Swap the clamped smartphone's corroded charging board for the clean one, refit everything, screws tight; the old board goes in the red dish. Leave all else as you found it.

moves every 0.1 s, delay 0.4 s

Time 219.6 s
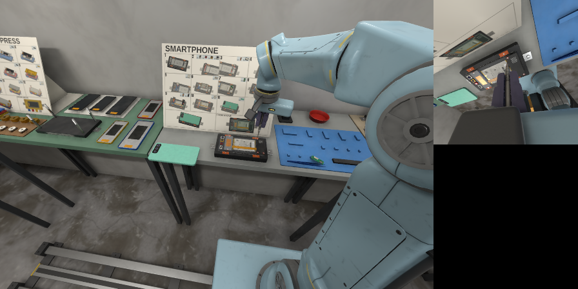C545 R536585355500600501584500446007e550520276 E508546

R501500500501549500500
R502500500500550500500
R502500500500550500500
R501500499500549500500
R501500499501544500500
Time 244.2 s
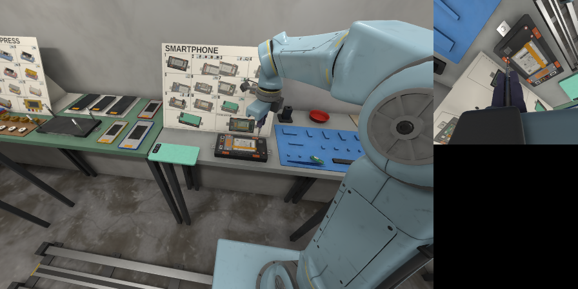C545 R537584355501600499422500438007e549520276 E508546

R500504501500486500500
R500505501500479500500
R499505501500466500500
R499505502499455500500
R499505502499451500500
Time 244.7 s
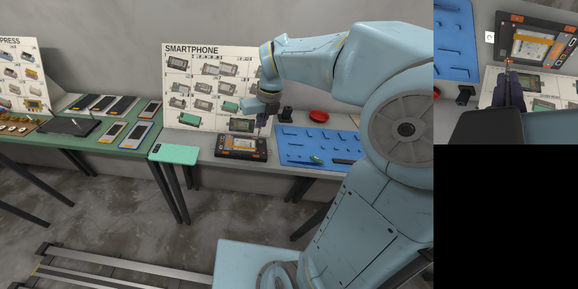C545 R538585355500600499403500475007e548520276 E508546

R498505502499448500500
R498505501500448500500
R498505500500449500500
R498505500499449500500
R498505500499449500500
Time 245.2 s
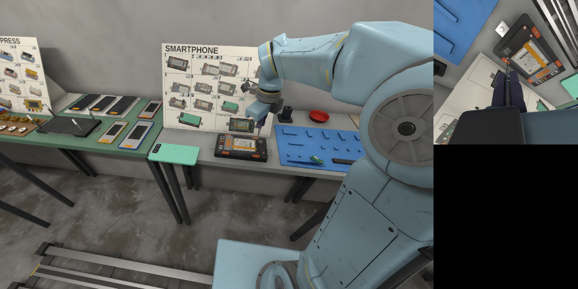C545 R537585355500600500447500415007e549520276 E508546

R498505500499450500500
R499505499500450500500
R499505499500450500500
R499505499499451500500
R499505499499450499500
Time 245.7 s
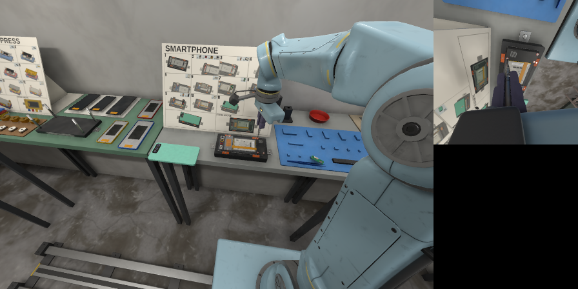C545 R536585355500600501539500408007e549520276 E508546

R499505498500451500500
R500505498500451500500
R500505499499450500500
R501505499499449500500
R501505499499450500500
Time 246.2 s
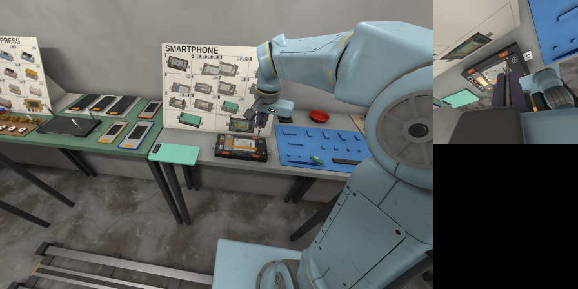C545 R536585355500600501597500476007e550520275 E508546

R501505499500451500500
R501505499500450500500
R501505500499450500500e505500502
R502505500499451500500e506500503
R502505500500451501500
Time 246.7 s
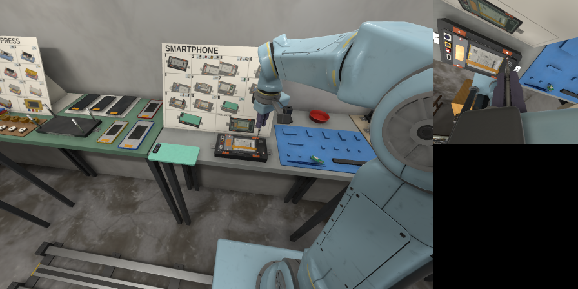C545 R536585354499600501583500556007e551520275 E508546

R501503500500459500500
R501498500500479500500
R500495500
R500496500500499500500
hold
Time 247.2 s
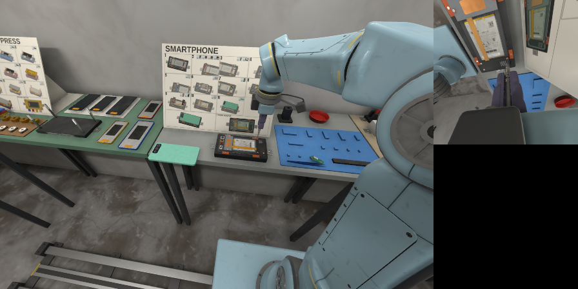C545 R537585353499600501498499600007e552520275 E508546

hold
hold
R499501500500520500500
R499502500500541500500
R499502500500548500500
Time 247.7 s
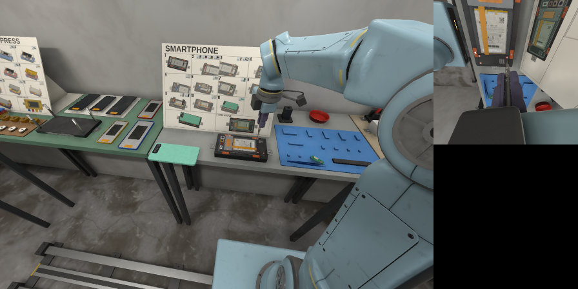C545 R537584353499600500487500599007e552520274 E508546

R499501500500548500500
R499500501500548500500
R498500501500548499500
R498500501500548499500
R499500502500549500500
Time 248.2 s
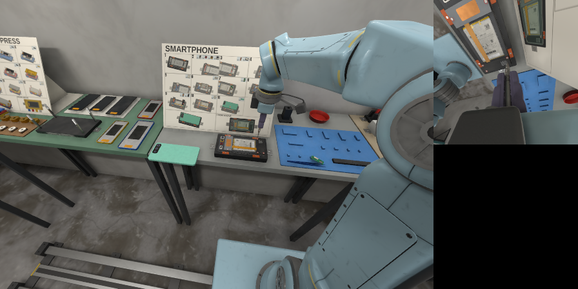C545 R536584353499600500535500594007e552520274 E508546

R500500502500549500500
R500500502500549500500
R500500501501549500500
R500500502500549500500
R500500501500548500500
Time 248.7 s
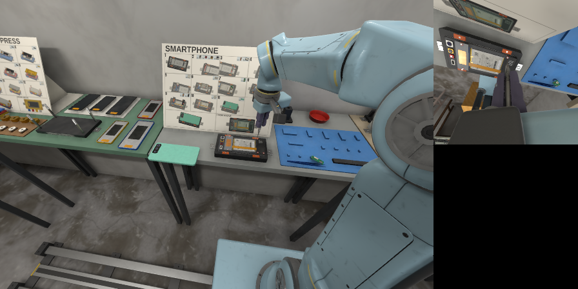C545 R536584354500600501598500520007e551520275 E508546

R501501502500548500500
R501500501500549500500
R502500501500549500500
R502500500500548500500
R502500500500549500500
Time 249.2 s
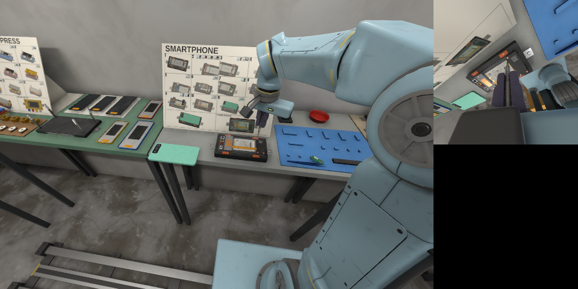C545 R536584355500600501575500434007e550520276 E508546

R501500501500549500500
R502500499501550500500
R502500499501549500500
R501500499500550500500
R501500500500549500500
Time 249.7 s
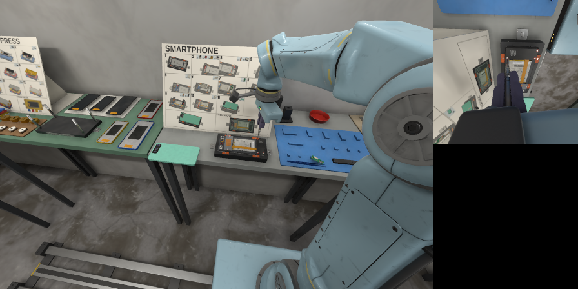C545 R537584355500600500491500400007e550520276 E508546

R501500499500549500500
R501500498501548500500
R500502498501528500500
R500503500500503500500
R501504501500489500500
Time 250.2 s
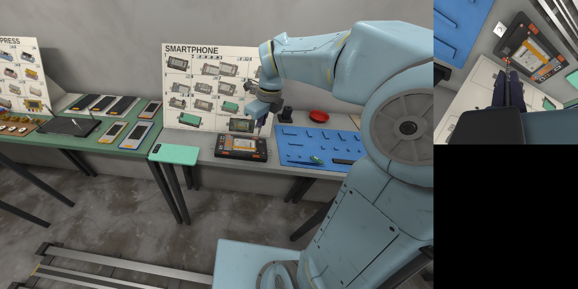C545 R537584355500600499414500449007e549520276 E508546

R500505501500482500500
R499505501500471499500
R499505502499459499500
R499505502499452500500
R499505502499449500500
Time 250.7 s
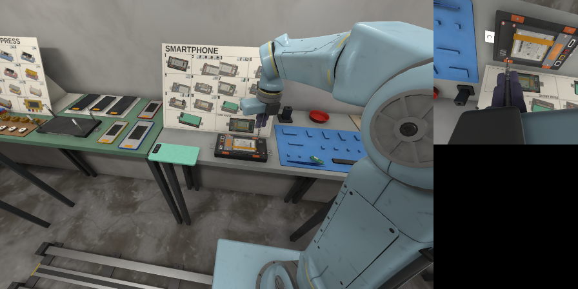C545 R538585355499600500405499470007e549520275 E508546

R499505501500448500500
R499505501500448500500
R499505500500448500500
R498505501499449499500
R498505500499450499500
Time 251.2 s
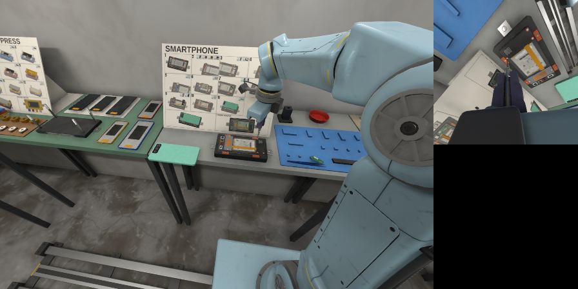C545 R537585355500600500456500410007e549520276 E508546

R499505500500451500500
R499505499500450500500
R499505499500450500500
R499505499500450500500
R499505499500451500500
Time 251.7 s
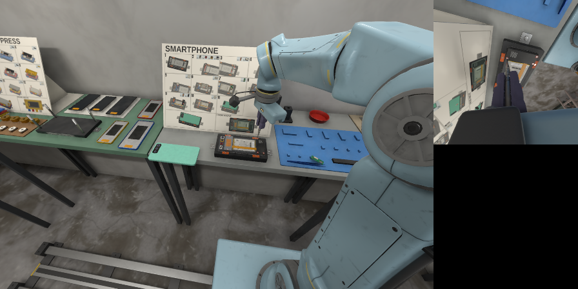C545 R536585355501600500548500412007e550520276 E508546

R499505499499451499500
R500505499499450500500
R501505499500451501500
R500505499500450500500
R501505499500450500500
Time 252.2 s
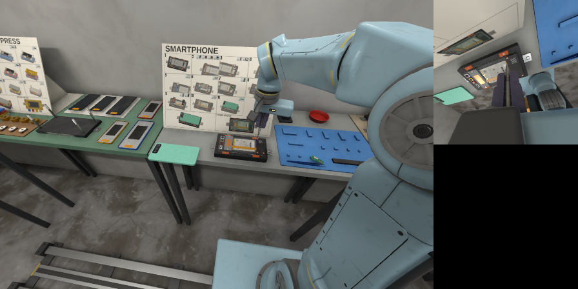C545 R536585354500600501599500486007e550520275 E508546

R501505499499450500500
R501505499500450500500
R501505500499450500500
R502505500499450501500
R502504501499455501500
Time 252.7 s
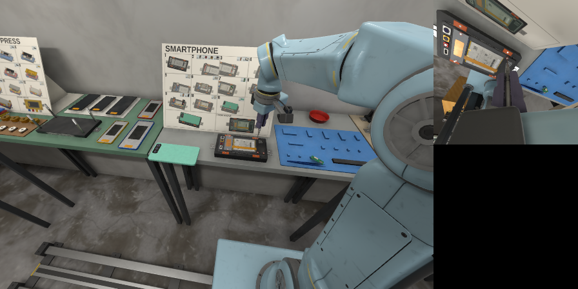C545 R536585354500600501577500564007e551520275 E508546

R501500500500471500500
R500495500
hold
R500498500500499500500
hold
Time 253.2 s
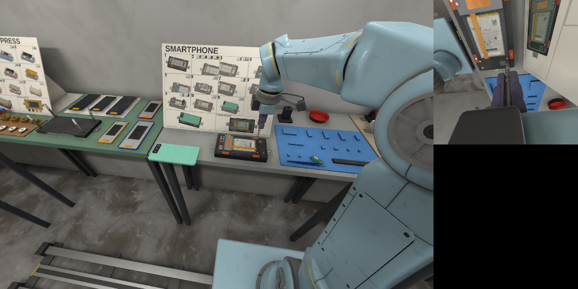C545 R537585354499600500493500600007e552520275 E508546

hold
R500501500500521500500
R499502500500542500500
R498502501500548500500
R498501501500547500500
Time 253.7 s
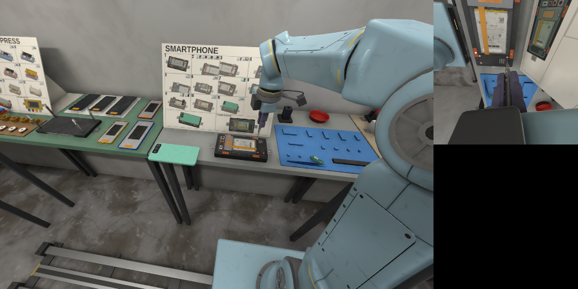C545 R537583353500600500488500599007e552520274 E508546

R499501501500548500500
R499500500501548500500
R499500501500548499500
R499500501500549500500
R499501502500549500500
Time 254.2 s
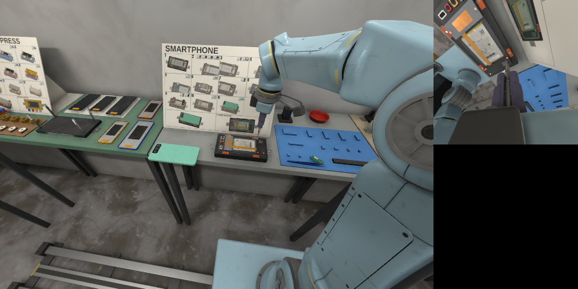C545 R536584354499600500560500580007e551520275 E508546

R500500501500549500500
R500500502500548500500
R501500502500548500500
R500500501500548500500
R501500501500548500500
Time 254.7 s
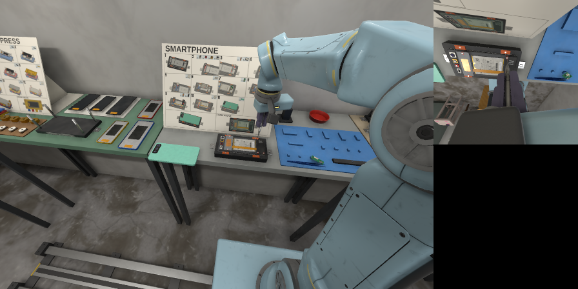C545 R536584354500600501600500509007e550520275 E508546

R501500501500548500500
R502500501500548500500
R501500501500549500500e503501501
R501500501500549500500
R502500500500549500500
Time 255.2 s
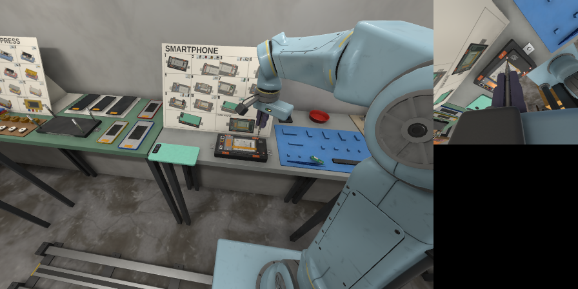C545 R536584355500600500560500420007e550520276 E508546

R501500499501550500500
R501500499501550499500
R502500499500549500500
R501500499500549500500
R501500499500548500500
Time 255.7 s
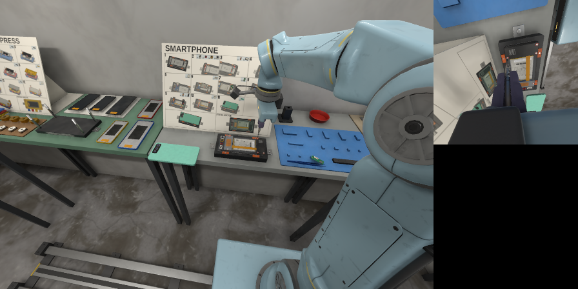C545 R537584355500600500471500404007e550520276 E508546

R501500499501546500500
R501502499501529500500
R499504500500504500500
R500504500500489500500
R500505500500482500500
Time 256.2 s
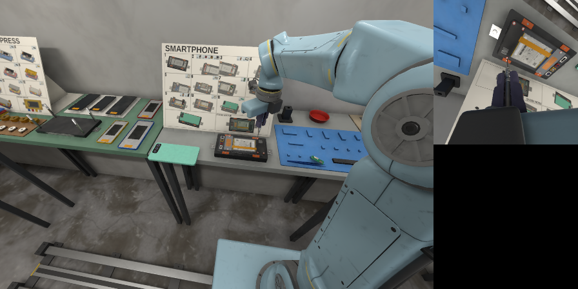C545 R537584355500600499410500457007e549520276 E508546

R500505501500471500500
R500505502499459500500
R499505502499452500500
R498505501499450499500
R498505501499448499500
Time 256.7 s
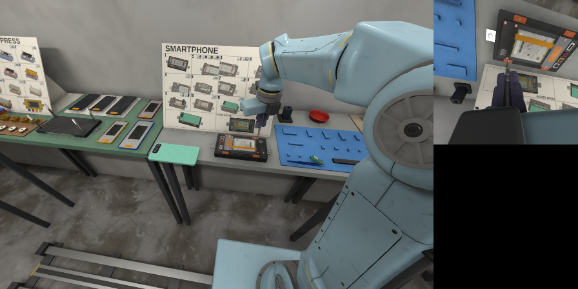C545 R537585355500600500408500461007e549520275 E508546

R499505501499448500500
R498505500499449500500
R498505500500449500500
R499505499500449500500
R499505500499450500500
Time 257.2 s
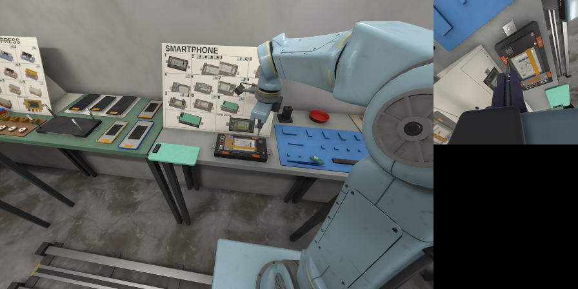C545 R537585355501600500474500404007e550520276 E508546

R498505499499450499500
R498505499499450499500
R499505498500450500500
R500505499499450501500
R500505499499450500500
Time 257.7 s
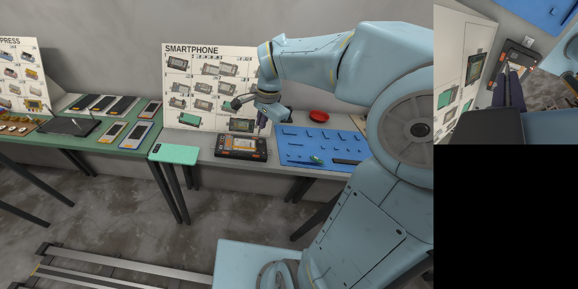C545 R536585355500600501562500422007e550520276 E508546

R500505499499450500500
R500505498500450500500
R501505498500451500500
R501505499499451500500
R501505499499450500500
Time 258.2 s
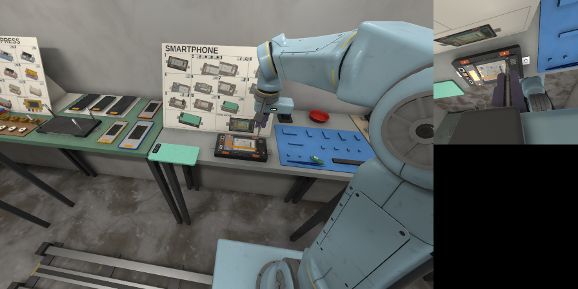C545 R536585354500600501600500504007e551520275 E508546

R501505500499450500500
R501504500499451500500
R501503500499451500500
R502502500500454501500
R501501502500471501500
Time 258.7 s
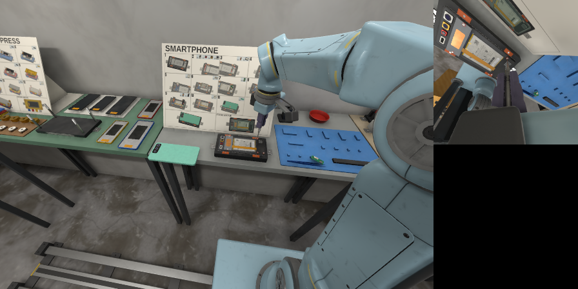C545 R536585354500600501557499582007e551520275 E508546

R500500505499489501500
hold
R501500501500499500500
hold
R500500500
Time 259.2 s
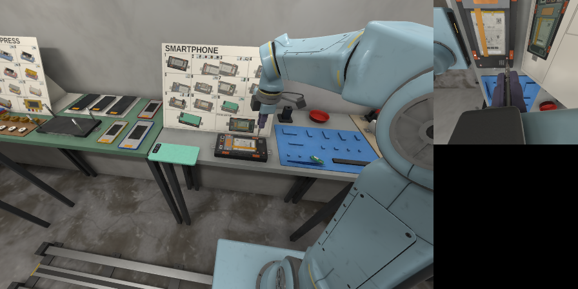C545 R537585354499600500490500599007e552520276 E508546

R500499500500504500500
R499497500500521500500
R498495498501540500500
R496496492501548499500
R496499487500549499500
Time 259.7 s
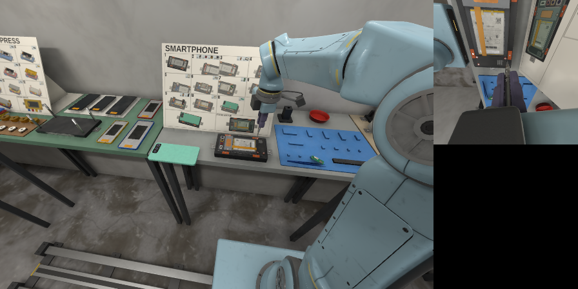C545 R537585355499600500489500599007e552520276 E508546

R497500483500549500500
R496500479500550500500
R496500477500550500500
R496500479500549500500
R497500483500549500500
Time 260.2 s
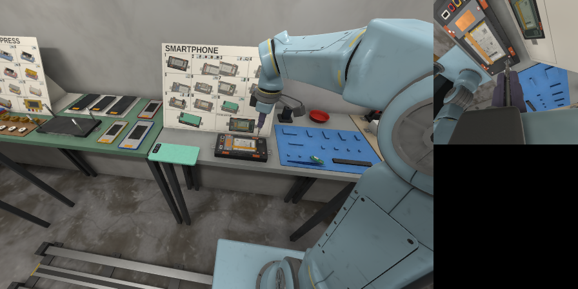C545 R535583351500600501562500579007e550519270 E508546

R497501489500548500500
R499501493500538501500
R500500497500519501500
hold
hold
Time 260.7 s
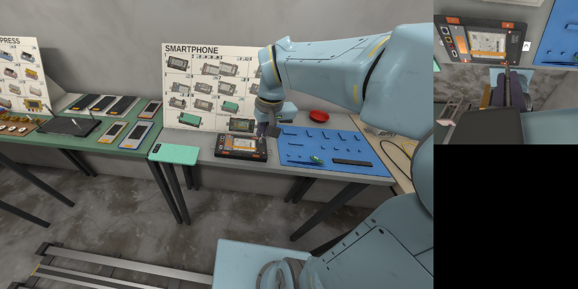C545 R534583340500600501600500496007e548518260 E508546

hold
R500502500500519499500
R500504501500539499500
R501503501500547500500
R501501501500548500500
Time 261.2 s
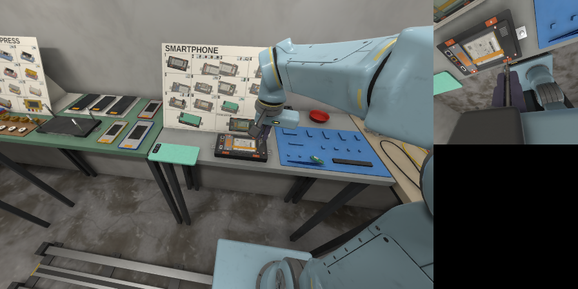C545 R533583339499600501596501471007e548518259 E508546

R501500501500549500500
R501500502500549500500
R502500501500549500500
R502500500500548500500
R501499499501548500500
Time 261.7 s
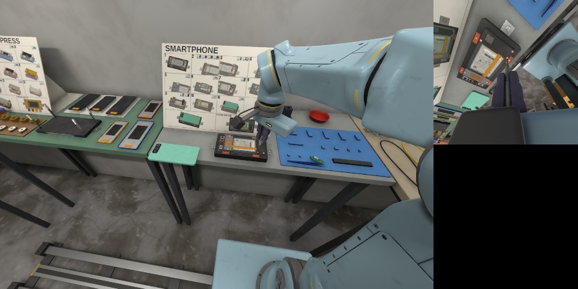C545 R534585339501600500550500413007e548518261 E508546

R501500500501546500500
R501502500500526500500
R501504500500502501500
R500504500500488501500
R500505500500482500500
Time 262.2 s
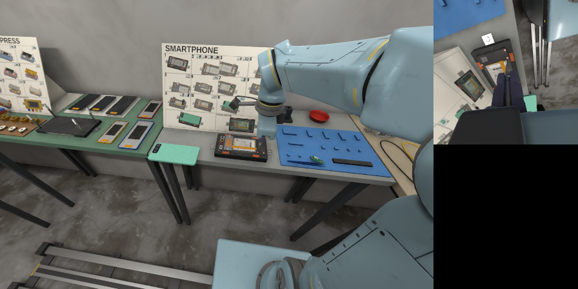C545 R534584339501600500462500408007e549518261 E508546

R499505500500470499500
R499505500500457500500
R499505500499450500500
R499505500499449500500
R498505499500449499500
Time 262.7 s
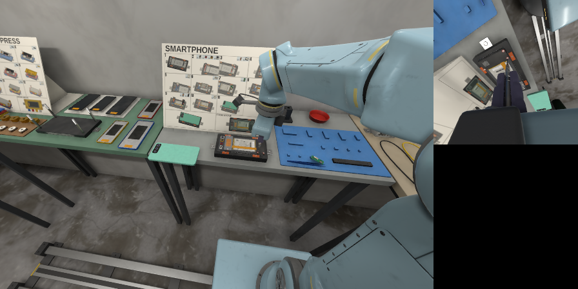C545 R534585340500600500468500405007e549518261 E508546

R498505499500451499500
R499505498500452500500
R499505499499451500500
R500505499499451500500
R500505499499452500500
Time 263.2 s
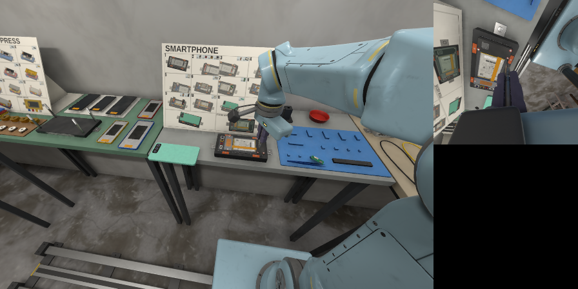C545 R534585339500600501548501412007e548518261 E508546

R500505498500452500500
R500505498500451499500
R501505498500451500500
R501505498500451500500
R501505498500452500500
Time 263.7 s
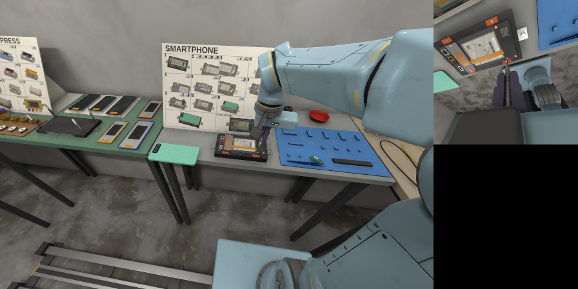C545 R533585339500600501600500492007e548518260 E508546

R502505499499451500500
R502505499499452500500
R502505499499451500500
R502505500499451500500
R501505500499451499500
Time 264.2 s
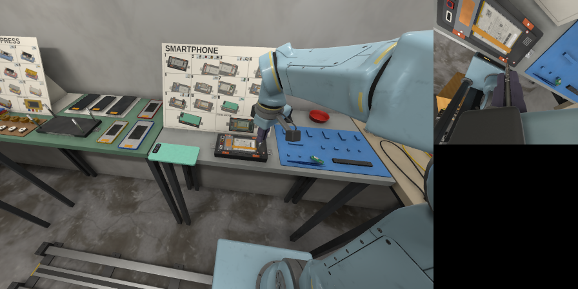C545 R534585338499600502574499568007e548518259 E508546

R501505500500451499500
R502505501499452500500
R502505501499451500500
R502504501499456500500
R501499501499473500500
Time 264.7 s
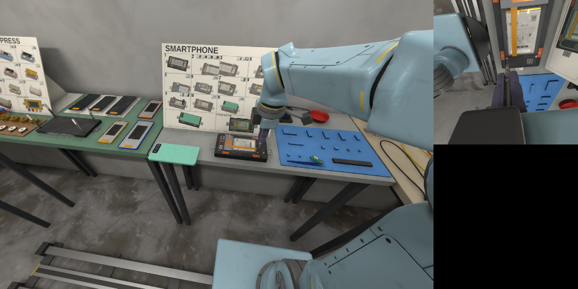C545 R534585338500600501483499599007e549518259 E508546

R501496501
R500495500500498500500
hold
hold
R500501500500503500500
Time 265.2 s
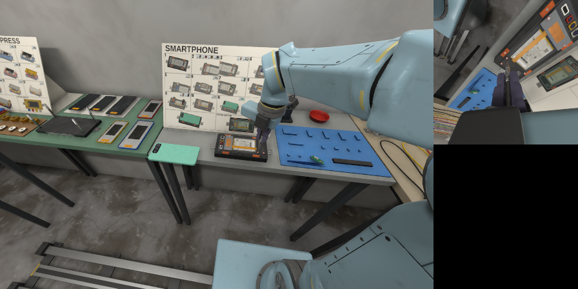C545 R535585338499600500426500567007e549518260 E508546

R500501499500520500500
R499502499500538500500
R499502499500546500500
R498501499500548499500
R498500499501548499500
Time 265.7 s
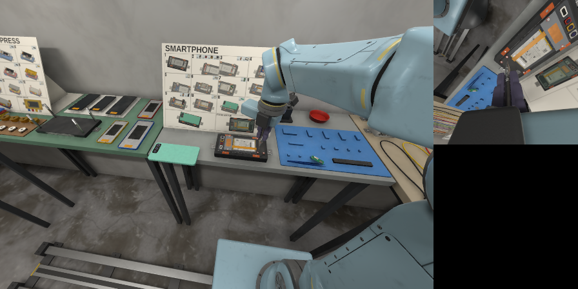C545 R535584338499600500426500567007e549518260 E508546

R499500499501548500500
R499500500500548500500
R498500501500547500500
R498500501500548500500
R499500501500548500500
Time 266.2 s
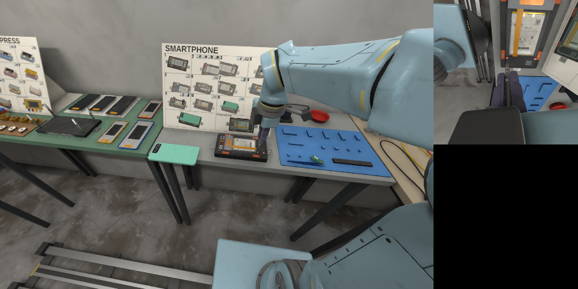C545 R534584338499600500507500600007e549518259 E508546

R499501501500548500500
R499501501500547500500
R499500502500548499500
R499500502500547499500
R500500501500547500500
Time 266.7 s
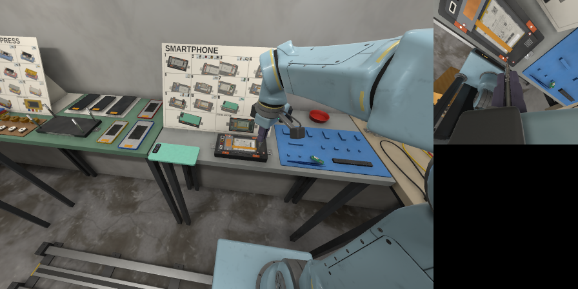C545 R534584338499600501578500563007e549518259 E508546

R501500501500548500500
R501500502500548500500
R500500501501548500500
R501500501501548500500
R501500501500548500500
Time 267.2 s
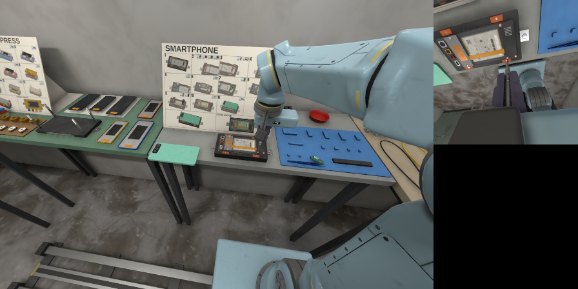C545 R533584339500600501597500478007e549518260 E508546

R501500501500549500500
R501500501500550500500
R502500500501549500500
R502500500501549500500
R501500500500546500500
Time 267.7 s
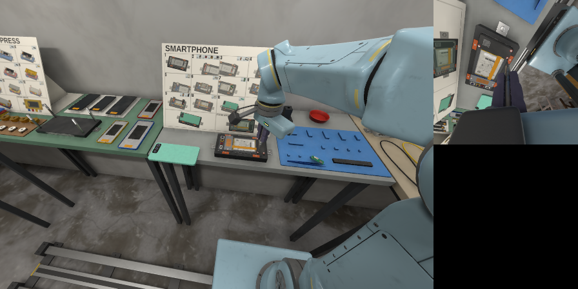C545 R534584339501600500533500405007e549518261 E508546

R501502501
R501504500500500501500
R499504499501487500500
R499505500500481500500
R499505500499468500500
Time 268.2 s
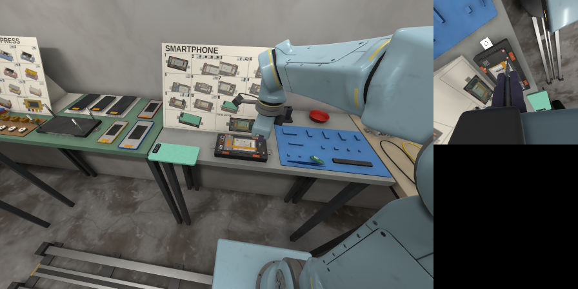C545 R535585339501600499448500414007e549518261 E508546

R498505500499456500500
R498505499500451500500
R498505499499451500500
R498505499499450500500
R499505499499450500500
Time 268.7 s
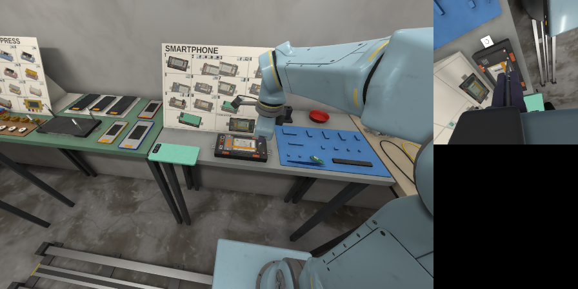C545 R534585340500600500476500403007e549518261 E508546

R499505499499450500500
R499505498499450500500
R499505498500451500500
R499505498500451500500
R500505498499452500500
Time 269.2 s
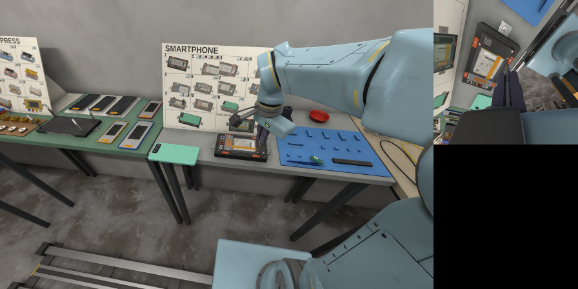C545 R534585339500600501564500423007e549518261 E508546

R500505498499452500500
R500505498499451500500
R501505498499452500500
R501505498499453501500
R502505499499453501500
